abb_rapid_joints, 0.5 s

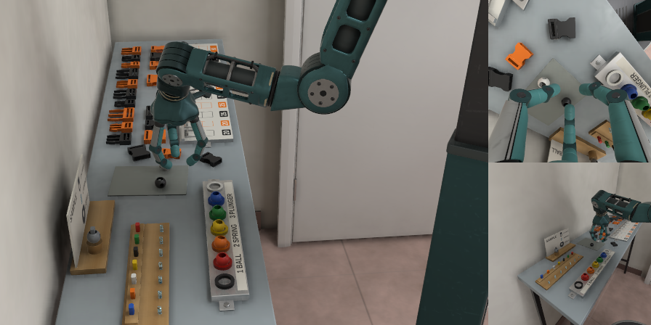R joints -18 10 91 -35 -84 -117, 466 59 59, -1 0 -100, -68 73 1, 36, tips 0 -26 152, 23 13 152, -23 13 152. Torso joints 769. Base. Camera -186 1033 738, 39 -77 -51, -89 -46 0
MoveAbsJ [-17.9,10.0,91.4,-35.4,-83.7,-117.0], vmax, fine, tool0;
g_MoveTo 36.2;
Set_thumb [0.0,-26.4,152.4];
Set_index [23.0,13.3,152.2];
Set_middle [-22.8,13.2,152.4];
Set_torso [769.3];
Set_base [0.0,0.0,0.0];

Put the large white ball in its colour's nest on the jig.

MoveAbsJ [-12.5,15.6,80.9,-32.1,-72.4,-124.3], vmax, fine, tool0;
g_MoveTo 36.3;
Set_thumb [0.0,-25.6,152.4];
Set_index [22.6,13.6,152.3];
Set_middle [-22.9,13.3,152.4];
Set_base [-0.3,0.0,0.0];
